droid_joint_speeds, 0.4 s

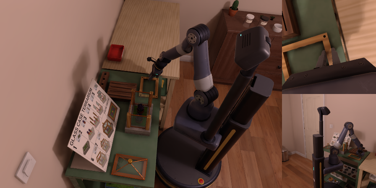R joints 19 33 109 37 27 -77, 478 -77 17, 35 17 -92, 45 -90 0, 19. Torso joints 445. Base. Camera 8 924 1143, 30 -57 -77, -85 -52 5

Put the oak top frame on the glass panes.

[-0.02, -0.29, -0.05, -0.32, 0.27, 0.39, 1.00, 0.000, 0.000, 0.000, 0.000]
